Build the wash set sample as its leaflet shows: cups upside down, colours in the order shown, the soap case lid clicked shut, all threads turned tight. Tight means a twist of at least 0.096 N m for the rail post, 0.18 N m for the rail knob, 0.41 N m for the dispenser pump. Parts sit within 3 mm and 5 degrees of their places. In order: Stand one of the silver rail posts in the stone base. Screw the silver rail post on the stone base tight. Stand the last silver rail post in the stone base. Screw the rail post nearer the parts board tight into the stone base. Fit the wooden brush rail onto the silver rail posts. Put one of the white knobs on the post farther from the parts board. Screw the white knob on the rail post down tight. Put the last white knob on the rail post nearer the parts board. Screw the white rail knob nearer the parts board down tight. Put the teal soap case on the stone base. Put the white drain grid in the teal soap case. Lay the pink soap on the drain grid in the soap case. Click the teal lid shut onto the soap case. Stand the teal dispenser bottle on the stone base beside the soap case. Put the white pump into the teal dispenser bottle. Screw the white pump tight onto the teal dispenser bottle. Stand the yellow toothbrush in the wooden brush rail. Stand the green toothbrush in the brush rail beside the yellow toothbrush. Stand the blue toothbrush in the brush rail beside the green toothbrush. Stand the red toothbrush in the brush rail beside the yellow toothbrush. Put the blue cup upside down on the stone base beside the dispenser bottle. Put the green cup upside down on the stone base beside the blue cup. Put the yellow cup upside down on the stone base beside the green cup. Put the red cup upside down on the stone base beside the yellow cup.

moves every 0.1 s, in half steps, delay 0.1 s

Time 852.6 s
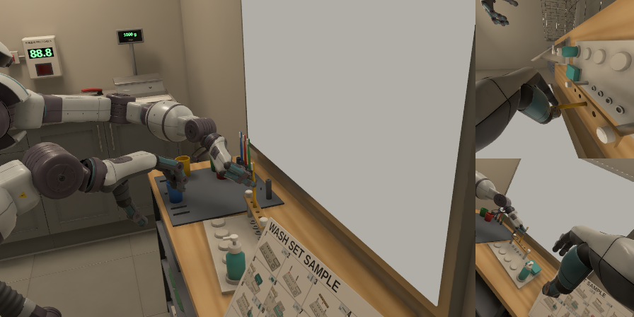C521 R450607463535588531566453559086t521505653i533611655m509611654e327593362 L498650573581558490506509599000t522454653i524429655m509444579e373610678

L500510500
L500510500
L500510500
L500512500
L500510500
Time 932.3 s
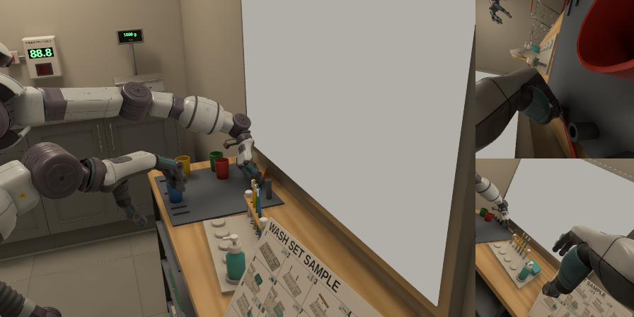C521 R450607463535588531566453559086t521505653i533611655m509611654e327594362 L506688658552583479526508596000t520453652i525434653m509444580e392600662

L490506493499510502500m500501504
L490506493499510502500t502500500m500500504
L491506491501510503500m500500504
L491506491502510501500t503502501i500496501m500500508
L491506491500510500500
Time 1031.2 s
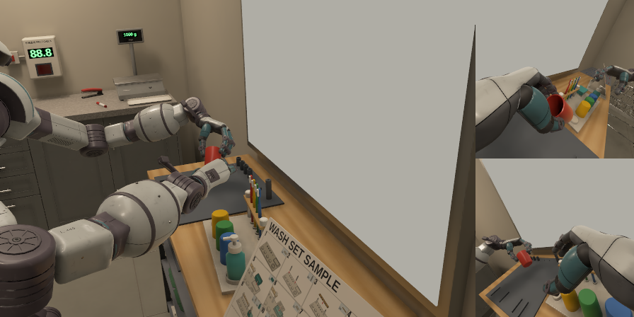C521 R467634554478550584587472540078t522509653i534607655m509608655e404603398 L465645632488562423405516527052t522479653i534406655m509407654e339643681

R494492511524506502500 L491468423470502488500
R493496512524504502500 L491470423469498490500
R493494512524504502500e465612520 L489472431471494491500e478546473
R494494511526506502500e460614524 L491476436472492492500
R493490510527506501500e454618532 L492478443476490494500
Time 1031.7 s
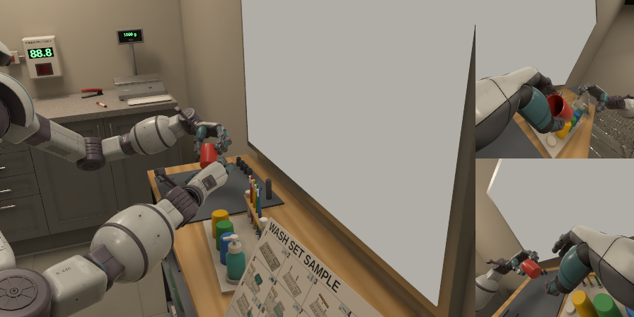C521 R467631556482530594590466528078t522509653i534607655m509608655e397626400 L463636613494542409407530520052t522479653i534406655m509407654e336655674

R494492508526504502500e447620540 L492480446476490494500
R495488504525502500500e443622551 L491480445476490494500
R494486499528502499500e431632565 L490480434472486492500
R494482490528500499500e426628574 L489474426469484490500
R496482482522498498500e440596561 L487476427468484492500
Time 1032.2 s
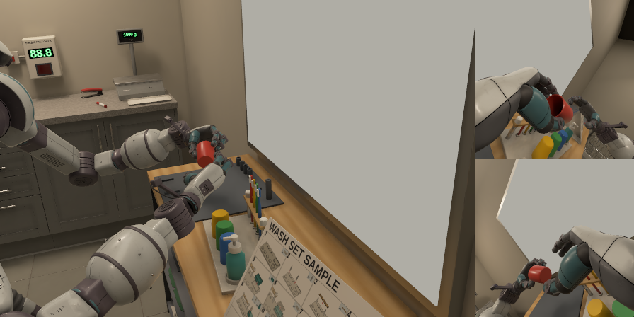C521 R465627557484508598590461518078t522509653i534607655m509608655e384656411 L461629596507520402408539502052t522479653i534406655m509407654e330667664

R500486479513496498500e462558541 L488478437472486494500
R500492487e480528521 L493486453480490496500
Re493512510 L498492470488492496500
Re498504504 L499496486494496499500
hold
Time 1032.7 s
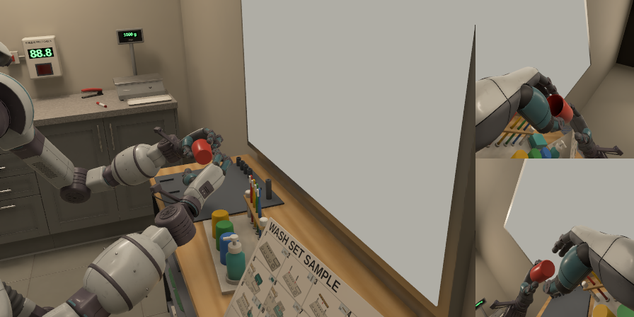C521 R465624553482501598589458516078t522509653i534607655m509608655e375669419 L460623583517501402411542484052t522479653i534406655m509407654e325679651

L500498500498500499500
hold
hold
L500500500
hold
hold
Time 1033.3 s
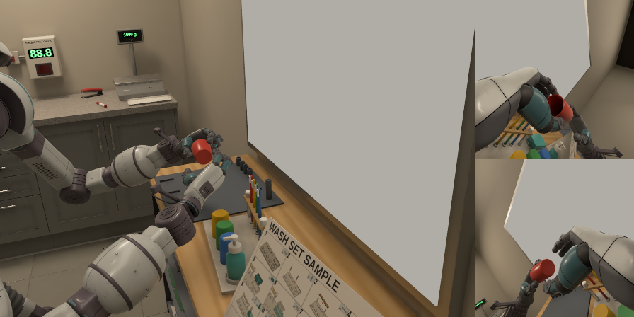C521 R465624554482501598589458516078t522509653i534607655m509608655e375669419 L460623583518500402411542484052t522479653i534406655m509407654e325680650

R500496516503500499500
R504492531503498499500e521500520
R502492547502498501500
R500494550
R496498541
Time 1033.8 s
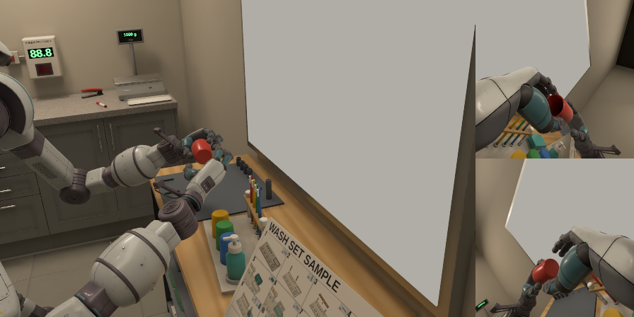C521 R465622561481499598589458517078t522509654i534607655m509608655e379669423 L460623583517500402411542484052t522479653i534406655m509407654e325680650

R496496529
R497500514
hold
R500500500
hold
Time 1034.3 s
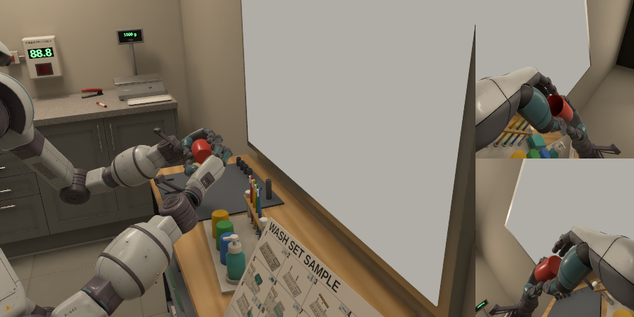C521 R465622567481499598589458516078t522509653i534607655m509608655e382669426 L460623583517500402411542484052t522479653i534406655m509407654e325680650

Rt500501500i500499500m500498500
Rt500505500i500496500m500495500
hold
Ri500496500m500495500
Rt500504500i500495500m500495500
Ri500495500m500495500
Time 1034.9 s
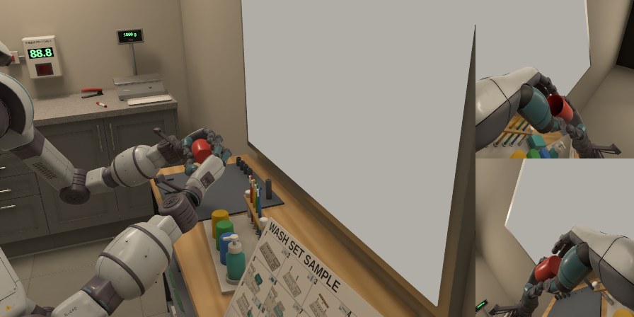C521 R465622567481499598589458516069t522513654i534603655m509602655e382668426 L460623583517500402411542484052t522479653i534406655m509407654e325680650

Rt499504500i500495500m500495500
Rt499504500i500495500m500495500
Rt500504500i500495500m500495500
Rt500504500i500495500m500495500
Rt500504500i500495500m500495500
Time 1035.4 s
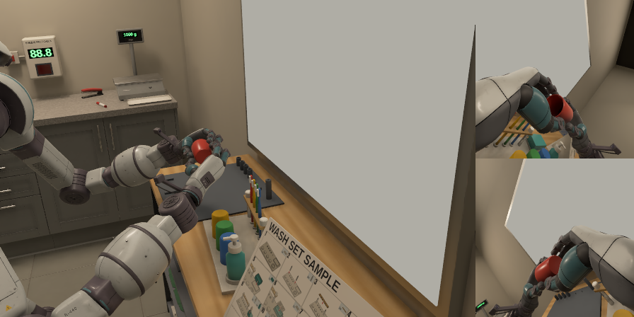C521 R465622567481499598589458516056t521519654i534595655m509594655e382668426 L460623583517500402411542484052t522479653i534406655m509407654e325680650

Rt500504500i500494500m501495500
Rt500500499i500494500m501499500
Rt500503499i500499499m500498499
Rt500509499i500497499m500496499
Rt501515498i499495499m499494498
Rt501515498i499493499m500493498
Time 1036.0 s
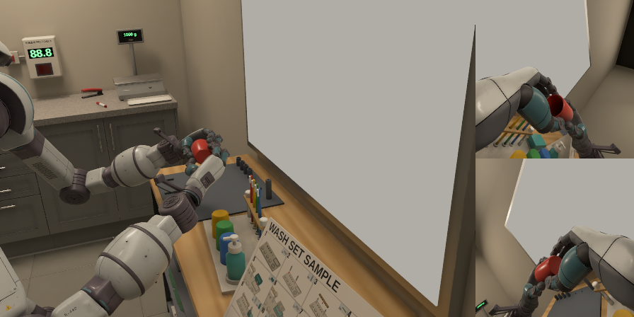C521 R465622567481499598589458516048t521521653i534590654m509590655e383668426 L460623583517500402411542484052t522479653i534406655m509407654e325680650

Rt501515498i499492499m500492498
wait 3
Lt500493499i500504499m500503499
Lt500499500i500501500m500501500
Lt500501500i500499500m500499500
hold
Lt500501500i500499500m500499500
Li500498500m500499500
Lt500504500i500495500m500494500
Lt500508500i500492500m500491500
Lt500510500i500490500m500489500
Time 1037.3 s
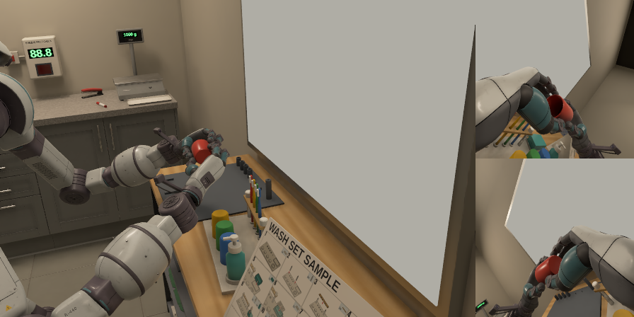C521 R465622567481499598589458516047t521522653i534589655m509590655e382668426 L460623583517500402411542484062t521484653i534402655m509402655e325680650

Li499492500m500492500
hold
Lt500501500
Li500499500
hold
R501500494 L499500506
R503500486 L497500514
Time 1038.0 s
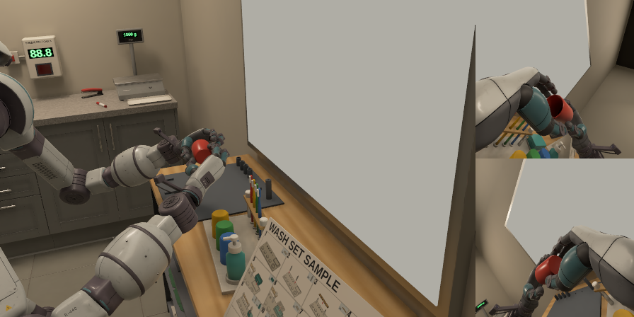C521 R465622567481499598589458516047t521522653i534589655m509590655e383668426 L460623583517500402411542484080t521492653i533392655m509392655e325680650

R505504478500498500500 L494500528
R508510472496496500500 L490500544501502498500
R508516481491494500500 L490500553505502496500
R508518498489492499500 L491500552506504492500
R506524510486490497500 L491500543509504491500
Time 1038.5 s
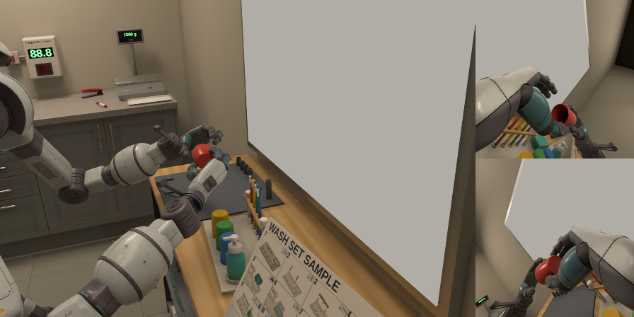C521 R466624561479502598589458520047t521522653i534589655m509590655e381667423 L458623592517501401411544485080t521492653i533392655m509392655e323679651

R507530517484490496500e534470491 L493500535510504490500
R505534525480488496500e543458491 L491498534515506485500
R505544532472486497500 L489496537519508481500
R506546535467486498500 L489492542525508479500
R506552535464488499500 L488494544527506478500
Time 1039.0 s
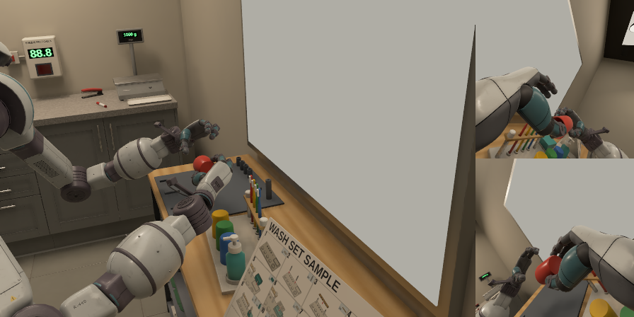C521 R467633567469520593584461537047t521522653i534589655m509590655e391658422 L455623602513511401417556496080t521492653i533392655m509392655e325678653

R505546532462494498500 L487492541529506479500
R503542529462500500500 L488492535533504481500
R503530520464508499500 L489492526532502483500
R500516509470514500500e551392477 L491492518528502486500
R496506503477516501500e535412480 L493492512525500486500
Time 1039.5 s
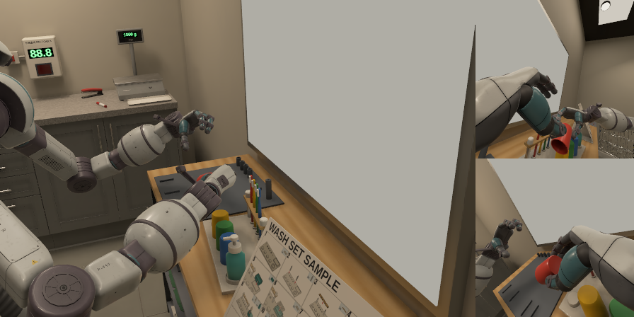C521 R468647575465548581583476550047t521522653i534589655m509590655e408636420 L452622613513536408429569516080t521492653i533392655m509392655e328671661

R495502502479518500500e513464493 L494492508527498487500
R495500502480520499500e494522508 L494490508529498488500
R497500501478522499500 L494492506529496488500
R500502504473522499500 L493494505531494489500e488464539
R500500509470520497500t502515498m499492498 L491492509534494491500
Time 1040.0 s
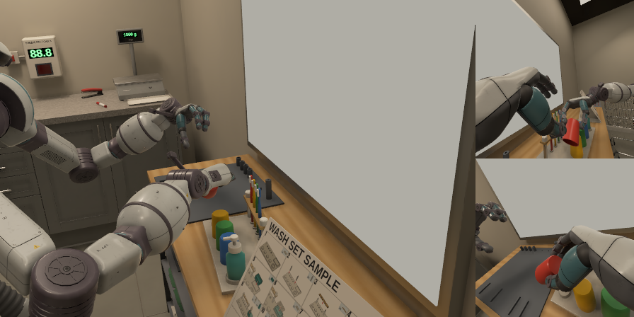C521 R467649575479563574591486539047t521522653i534589655m509590655e411629418 L451621615520556420437570534080t521492653i533392655m509392655e328664668

R501504512466518496500 L487494516536492492500
R501506512464516495500 L484498521536490492500
R500508516464512495500 L480502530536488496500
R500512516463510496500 L475506539536486501500
R501514519462508495500 L469512549535482503500
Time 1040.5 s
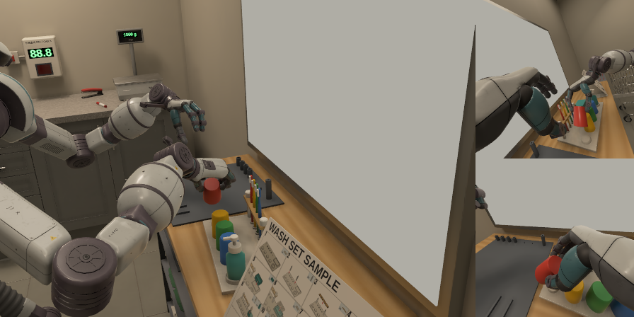C521 R469651577492583555596492527047t522522653i534589655m508589655e418628429 L447622621530578445438560551080t521492653i533392655m509392655e321651681

R503514520462506495500 L468516556531482505500
R500514521461504497500e544464575 L469516558528482508500
R503516520461504497500e541462576 L472518553522484510500
R505516521462504495500e536466581 L477514542514488508500
R503520520463502496500e529472577 L485508528509492505500
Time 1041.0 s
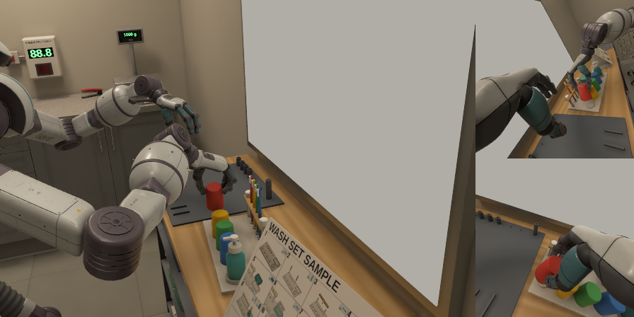C521 R470656581498597524597497522047t522522653i534589655m508589655e429621447 L439627637532591473427541554080t521492653i533392655m509392655e307637692

R502526517470502497500e522480566 L493504512505496503500
R501532512476502498500
R501536507487500500500
R500530504
R497516501
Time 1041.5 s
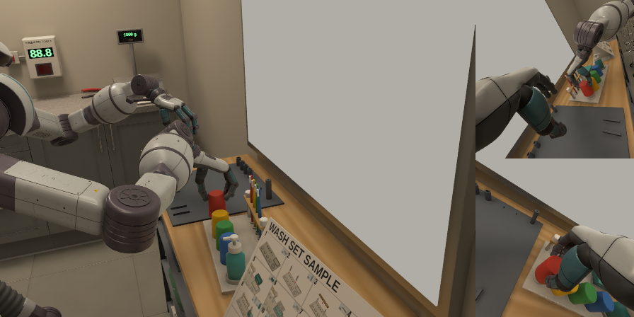C521 R471664583500600500598500520047t522522653i534589655m508589655e434617462 L437628640530593479424537553080t521492653i533392655m509392655e303633693

R498504499498500499500
hold
hold
hold
hold
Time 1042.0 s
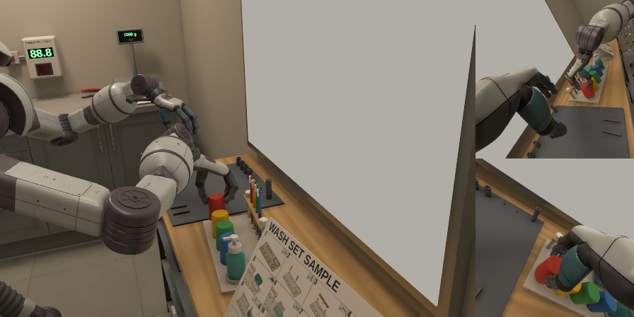C521 R471666583500600499598500521047t522522653i534589655m508589655e433618463 L437628640530593479424537554080t521492653i533392655m509392655e303633693

L500500500
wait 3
R501504498502500501500t500515498m500493498
R501508498
R501510498504500502500
R501510498
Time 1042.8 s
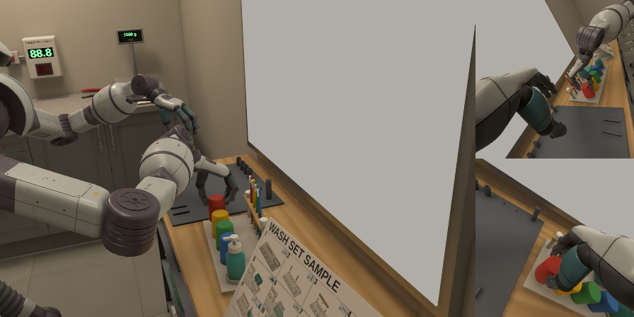C521 R471667583500600500598500521047t522522653i534589655m509589654e433619462 L437628640530593479424537554080t521492653i533392655m509392655e303634693

R501510498
R500508500501500498500
R498508499
R498510499
R500510500
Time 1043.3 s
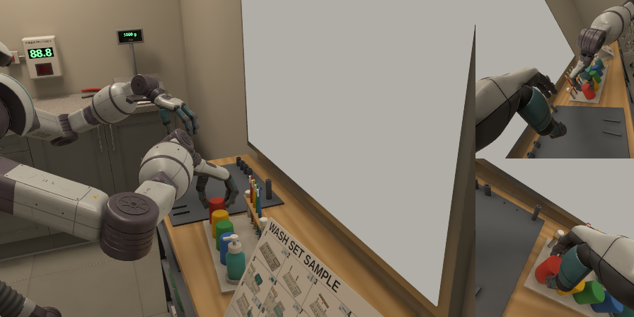C521 R471669583500600501598500521047t521522653i534589655m509589654e432621461 L437628640530593479424537554080t521492653i533392655m509392655e303634693

R499510502
R499510502
R500508500
hold
hold
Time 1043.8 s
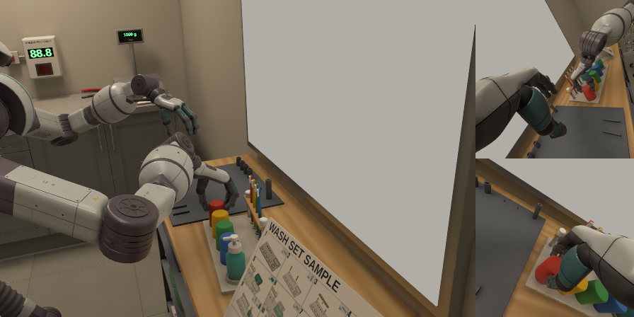C521 R471672583500600501598500521047t522522653i534589655m509589654e432622461 L437628640530593479424537554080t521492653i533392655m509392655e303633693

R500502500e501494498
R498506499
R498508499
R500500500 L500500500
hold
hold
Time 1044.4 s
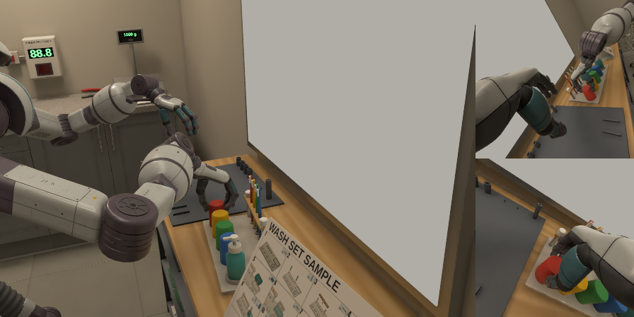C521 R471672583500600502598500521047t521522653i534589655m509590655e432621461 L437628640530593479424537554080t521492653i533392655m509392655e303633693

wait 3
Rt500513499i500494499m500494499
Rt500505499i500497499m500497499
Rt500499500i500501500m500501500
hold
Ri500501500m500501500
Rt500499500i500501500m500501500
Rt500498500i500503500m500502500
Rt500494500i500507500m500507500
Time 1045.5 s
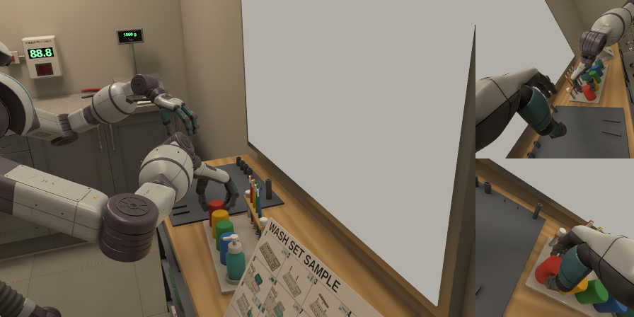C521 R471672583500600501598500521052t521519653i534591655m509592655e432622461 L437628640530593479424537554080t521492653i533392655m509392655e303633693

Rt500492500i500510500m500510500
Rt500491500i500511500m500511500
Rt500492500i500510500m500509500
Rt500496500m500506500
Rt500499500
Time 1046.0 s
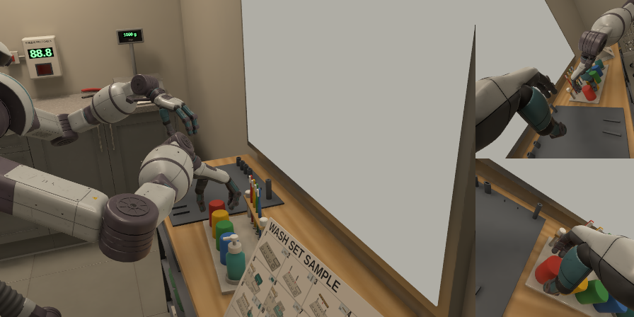C521 R471672583500600501598500521077t521509653i534606655m509605655e432622461 L437628640530593479424537554080t521492653i533392655m509392655e303633693

hold
hold
R500492500
R501480498
R501464498
R499454497499498502500
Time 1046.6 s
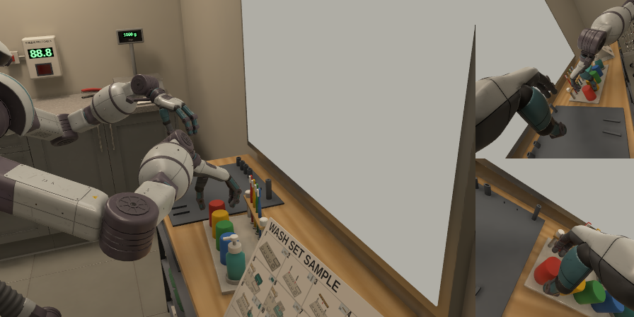C521 R471669583500600502598500521079t521508653i534607655m509607655e432621461 L437628640530593479424537554080t521492653i533392655m509392655e303633693

R498456492497496505500
R497462485496494507500e507472488
R494468477496492512500e505470478
R495468468497488514500
R491456450499484515500
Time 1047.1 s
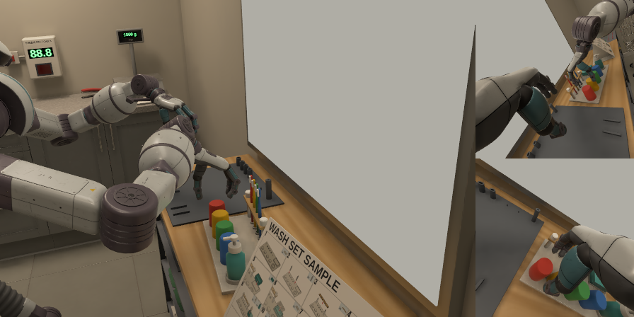C521 R469658579494600499596506526079t521508653i534607655m509607655e434614458 L437628640531593478424537553080t521492653i533392655m509392655e303633693

R484442432503482515500
R483438430512484511500
R485446435520490504500e469490404
R489460449519494499500
R494472465515498497500
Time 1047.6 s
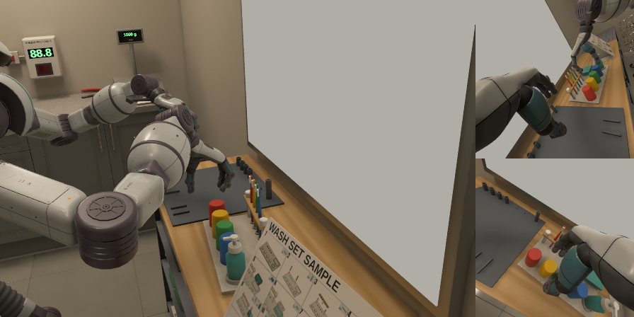C521 R465644562486599507591510539079t521508653i534607655m509607655e429609438 L437628640531593478424537553080t521492653i533392655m509392655e303634693

R491474466516498495500
R486466454517496489500
R478456439511492479500
R472452429503490472500
R472460438495490470500e459472433
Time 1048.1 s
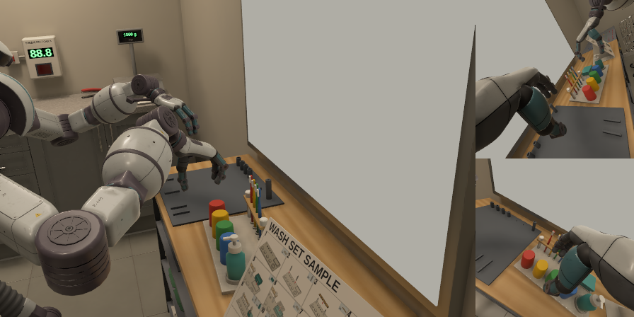C521 R462634550499598518589493545079t521508653i534607655m509607655e419609419 L437628640531593478424537553080t521492653i533392655m509392655e303634693

R479472455489492474500
R488484471488494480500
R493492483490496488500
R497496489
R498498495498500499500
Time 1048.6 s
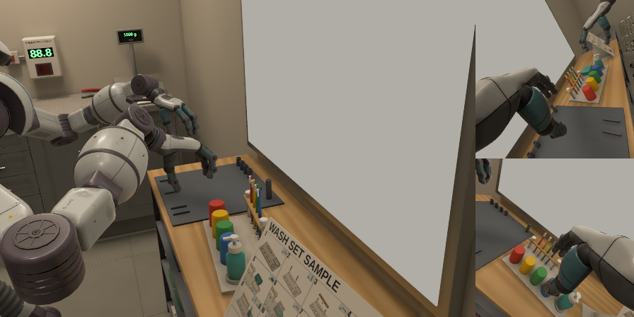C521 R458628540517598511584479551079t521508653i534607655m509607655e412604407 L437628641530593478424537553080t521492653i533392655m509392655e303633693

hold
hold
hold
hold
hold
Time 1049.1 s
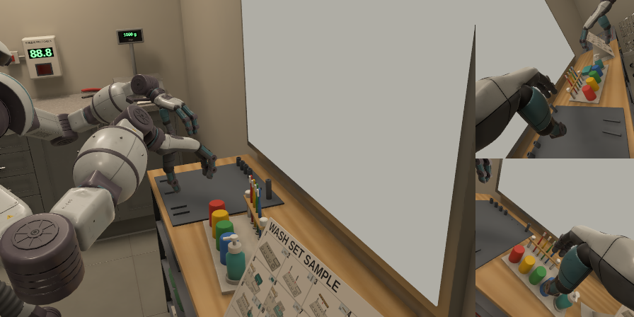C521 R458628539517598511584479551079t521508653i534607655m509607655e412604407 L437628640530593479424537554080t521492653i533392655m509392655e303633693

hold
hold
hold
hold
hold
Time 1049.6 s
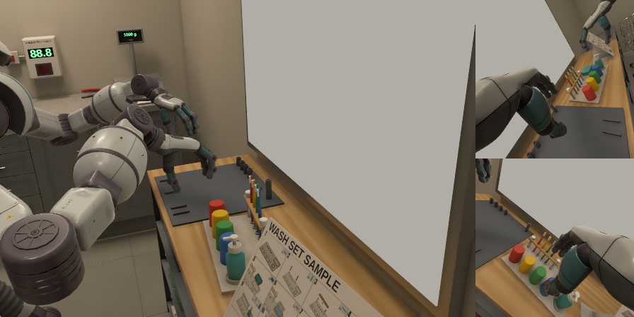C521 R458628539517598511584479551079t521508653i534607655m509607655e412604407 L437628640530593479424537554080t521492653i533392655m509392655e303633693

done
